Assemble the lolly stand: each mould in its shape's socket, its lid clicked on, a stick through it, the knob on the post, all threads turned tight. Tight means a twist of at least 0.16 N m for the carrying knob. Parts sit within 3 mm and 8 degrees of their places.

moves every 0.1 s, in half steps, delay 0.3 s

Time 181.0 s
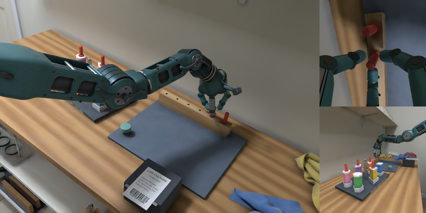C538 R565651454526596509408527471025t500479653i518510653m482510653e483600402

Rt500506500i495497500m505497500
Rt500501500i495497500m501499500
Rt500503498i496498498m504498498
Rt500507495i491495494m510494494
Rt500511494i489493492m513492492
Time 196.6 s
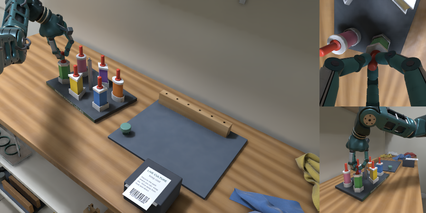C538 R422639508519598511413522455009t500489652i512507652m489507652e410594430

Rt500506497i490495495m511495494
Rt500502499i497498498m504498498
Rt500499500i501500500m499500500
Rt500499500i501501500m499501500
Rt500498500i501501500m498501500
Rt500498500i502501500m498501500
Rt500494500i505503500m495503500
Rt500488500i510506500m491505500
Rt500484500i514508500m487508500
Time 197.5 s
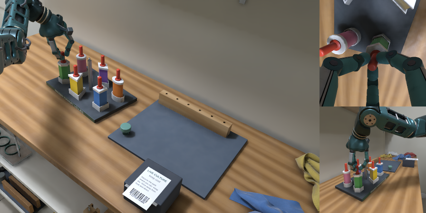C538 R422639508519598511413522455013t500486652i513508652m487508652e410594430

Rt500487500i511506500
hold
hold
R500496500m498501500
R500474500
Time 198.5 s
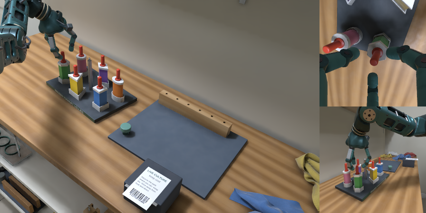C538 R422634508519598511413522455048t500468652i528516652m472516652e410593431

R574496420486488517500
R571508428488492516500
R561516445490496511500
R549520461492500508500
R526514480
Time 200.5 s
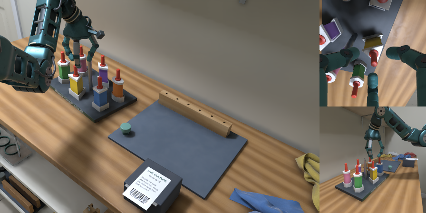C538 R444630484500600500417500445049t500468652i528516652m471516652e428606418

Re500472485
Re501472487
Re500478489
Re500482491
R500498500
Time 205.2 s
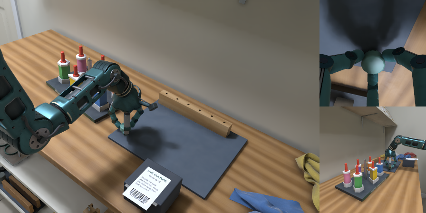C538 R490664438500600500420500439032t500476651i522512651m479512651e439614373

R490436522502494499500
R479422542500490500500
R469416559500486500500
R461414571500484500500
R458414579498482501500t500507497
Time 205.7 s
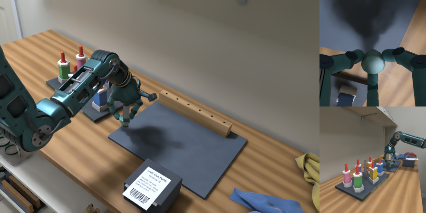C538 R488655441500600501422501437032t500476652i522513651m479512651e439613375

R456414580498484501500
R451424583500484500500i491494496
R444438586501482502500i491494496
R434454590501480502500
R427466593500480500500
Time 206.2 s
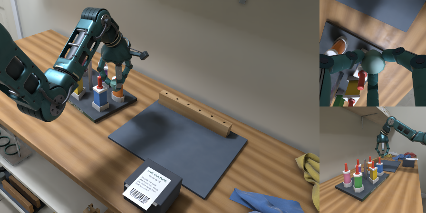C538 R478632461501600500432500427032t500476651i522513651m479512651e443606392

R424478592500480500500
R427486587501482502500t500508497i490493496m510494496
R434496575503486501500t500509496i488492494m512493494
R446504561502488499500t500510496i486491494m513492494
R463508540502492499500i487491494m513492494
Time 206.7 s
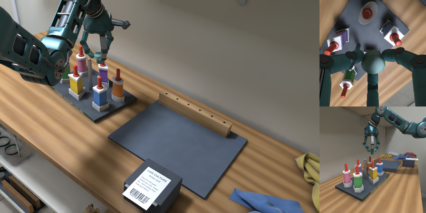C538 R460623485500600499446499416032t500476651i522513651m479512651e439595411

R484504518i487491494m513492494
Rt500508497i489493495m511493495
Rt500506498i492494497m508495497
Ri492494496
Ri492494496
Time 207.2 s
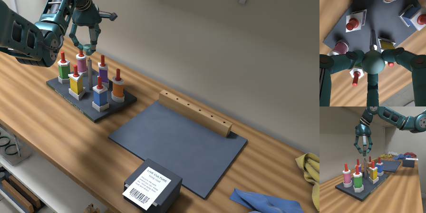C538 R450623497501600500453500412032t500476651i521512651m479512651e434587419

Rt500507497i492494496m508494496
R500506500i492494496m508494496
R500510500i492494496m508494496
R502512499i492494496m508494496
R502512499i492494496m508494496
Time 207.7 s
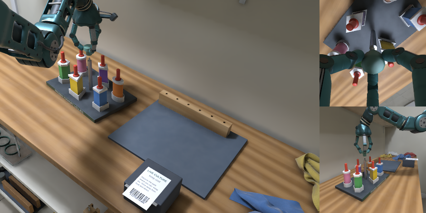C538 R450623497500600500453500412032t500476651i522512651m479512652e434587419

R500512500i492493496
R500510500i492493496
R500510500i492493496
R500510500i492493496
R500510500i492493496
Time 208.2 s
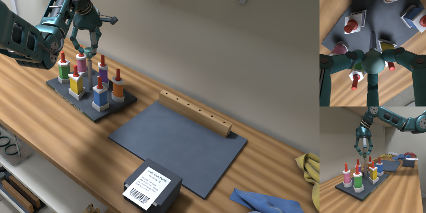C538 R450627497500600500453500412032t500476651i522512651m479512651e434588418

R500506500i492493496
Ri492493496
R500502500i492493497m508494497
Ri492493497m508494497
Ri492493497m508494497
R500502500500506500500t500509497i489492495m511493496
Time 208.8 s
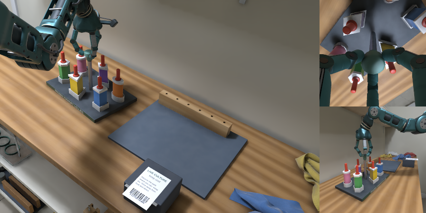C538 R450629497500600500453500412032t500476651i522513651m479512651e434589418

R500502500498544501500t500510496i488491494m512492494
R500502500498586501500i487490494m513491494
R498504501500606500500i487490494m513491494
R498502501500606500500i487490494m513491494
R498502501499596498500i487490494m513491494
R498502501499584498500i487490494m513491494
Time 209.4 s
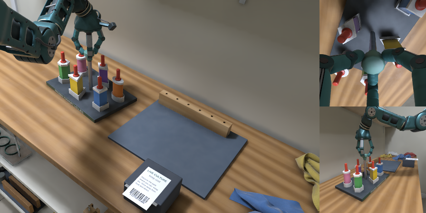C538 R450629497500600500422499438032t500476651i521512651m479512652e432586421

R498502501500570500500i487490494m513491494
R498502501500542500500i487490494m512491494
Ri487490494m512491494
Ri487490494m512491494
Ri487490494m512491494
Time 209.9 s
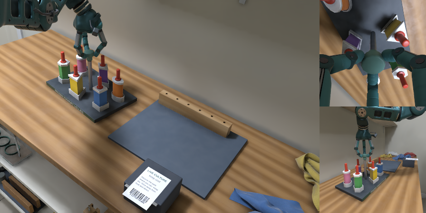C538 R450629497500600500400500510031t500476651i521512651m479512652e430569432

Rt500507497i491493496m509494496
R498502501498496501500t500502499i497498499m503498499
R498502501501486502500t500499500i501500500m499500500
R499502503502466505500t500499500i501501500m499501500
R500502500506446508500t500498500i501501500m498501500
R502500499508436509500i501501500
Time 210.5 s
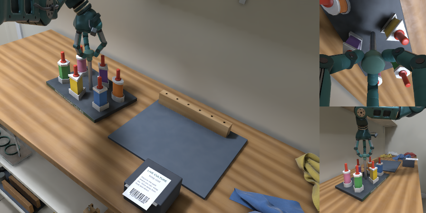C538 R450629497500600500401500511033t500475651i522513652m479512652e430566433

R504500498507424512500
R502498499505406517500
R504498500503394516500
R503498501501390508500
R502500504503418503500
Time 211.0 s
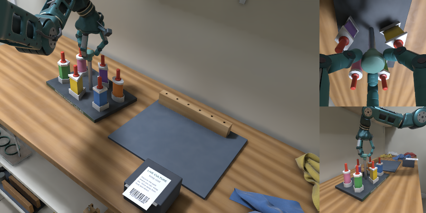C538 R450629497490600502411492456038t500473652i524514652m477513652e432581424

R499500503503462501500
Rt500499500i501500500m499501500
hold
R500500500500500500500t500498501i501500501m499500501
R502500499500496500500t500503501i497498501m503498501
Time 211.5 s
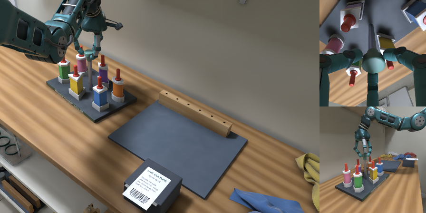C538 R450629497486599495458489410038t500473652i524514652m477513652e439584421

R501500497500490500500
Rt500505500i495497500m504498500
R499500498500502500500t500501500i497498499m503498499
R499500498500530500500t500506497i491495496m509495496
R499500498500568500500t500511495i486492493m515491493
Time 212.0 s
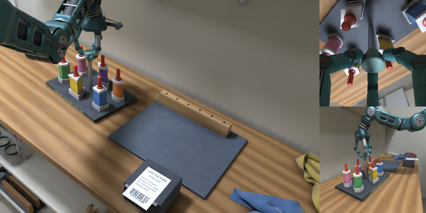C538 R450629497486599494462489408035t500474653i523513653m478513653e439584421

R499500498500592500500t500513494i484491491m516490491
R499500498500600500500i485491492
R498500496500602500500m515491492
R498498496498602501500
R499498498498602501500
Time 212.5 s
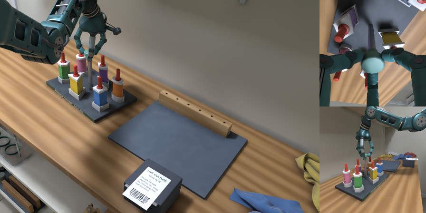C538 R450629496485599502422489438032t500475652i521512652m480512652e436585420

R497498499497600499500
R497498499499600498500
R497498499500600500500
R499498498500576500500
R499498498500536500500
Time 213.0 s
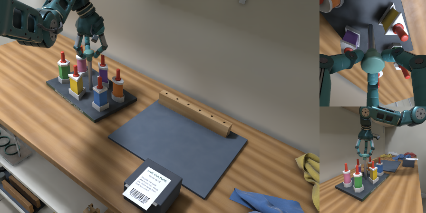C538 R450629496492599513404489525032t500475652i521512652m479512652e432577427

hold
hold
hold
Rt500511496i486492494m515491493
R500498500500496500500t500505498i493496497m507495497
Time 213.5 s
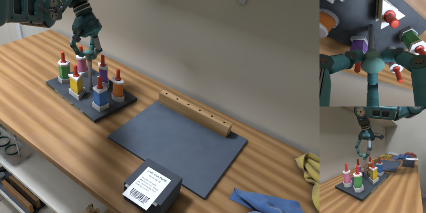C538 R450629496499599515424489564032t500475652i521512652m479512652e432566433

R500498500500486500500t500499500i500500501m500500501
R500498500500454500500i501500500m499501500
R502498499500422500500t500499500i501501500m499501500
R502498499500406500500t500499499i502501499m498501499
R503500501500402500500
R503500501500402500500t500499500
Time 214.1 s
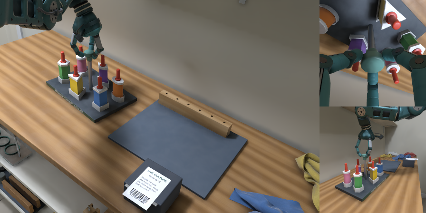C538 R450629496496599515415489552035t500473652i522513653m478513653e432570431

R503500501500402500500
R503500501502402499500i501501500m498501500
R503500501502404499500t500499501
R500500500500404500500i502501501
R501500502500410500500
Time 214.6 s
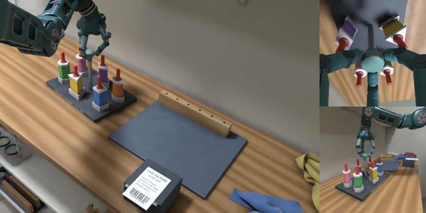C538 R450628496486599506406489467039t500472652i524514652m476514652e434582423

R501500502503442501500t500499500
R502500499503478501500
hold
hold
hold
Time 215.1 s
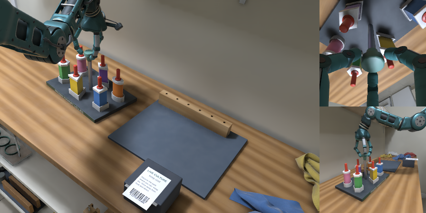C538 R450628497486599495456489411042t500471653i526515653m475515652e439585420

R500500500
R500500500498496501500t500505500i495497500m503498500
R499500503498490501500
Rt500505500
R500500500500500500500t500499500i497498500m503498501
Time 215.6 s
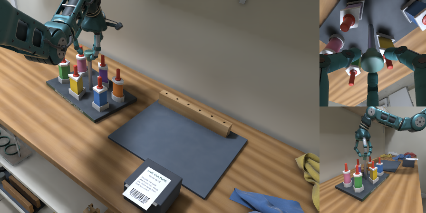C538 R450628496486599495458490410042t500470652i526515653m475515652e439585420

R499500498500526500500t500503499i495497498m503498499
R499500498500564500500t500507497i490494495m508495496
R499500498500592500500t500511496i488493494m511494494
R499500498499600498500
R497498499499602498500t500511496i487492494m512493495
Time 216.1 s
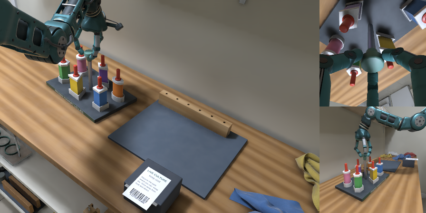C538 R450628496485599496449489414034t500474653i521512653m478513653e439584421

R497498499499602498500t500512495i485491493m513492494
R497498499500600500500t500513495i485491492m514492493
R497498499500600500500i485491492
R497498499500600500500i485491492
R498498501498602501500
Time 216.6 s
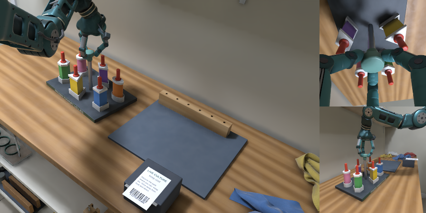C538 R450629496488599510401489488032t500475652i520512652m479512652e433582423

R498498501498580501500
R500498500499540498500
R500498500500510500500t500511496i487492494m511493495
Rt500509497i490493496m508494497
Ri490493496
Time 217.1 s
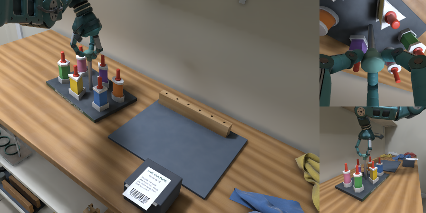C538 R450629496499599515423489563032t500475652i520512652m479512651e432567432

R500498500500498500500t500504498i495497498m505497498
R500498500500494500500t500500499i499500500m501500500
R500500500500472500500t500499500i500500499m499500500
R503500501501438502500t500499500i501501500m499501500
R502500499501412502500t500498500i501501499m498501499
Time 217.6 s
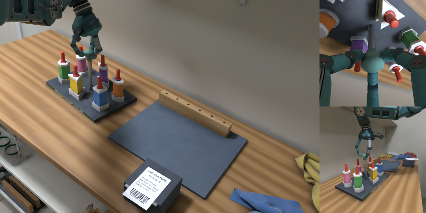C538 R450628496499599515423490563033t500475652i521512652m479512652e432566433

R502502499500402500500i502501500
R503502501500402500500
R503502501500402500500i502501500
R503500501500402500500t500499500i502501500m499501501
R502500499500402500500m498501501
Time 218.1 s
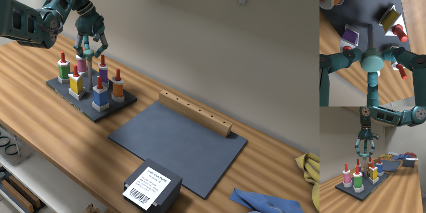C538 R450628496489599511401489502038t500472652i523513652m477513651e432578426

R501500502502404499500
R500502500502404499500
R501500502502424499500
R501500502500462500500
Ri501500500
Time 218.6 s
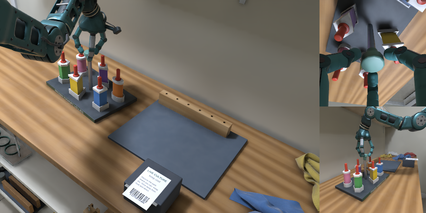C538 R450629497485599498436489424041t500471652i525514652m475514652e436584421

R502500499501500502500
hold
R499498498500500500500
hold
hold
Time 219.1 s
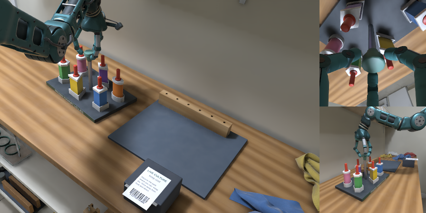C538 R450629497486599495458489410042t500471652i526515652m475515652e439584421

R500500500500494500500t500504500i496498500m504498500
R500500500500490500500
R500500500500496500500t500504500
R500500500500510500500t500501500i496498500m503498500
R499500498500546500500t500504499i495497498m505497498
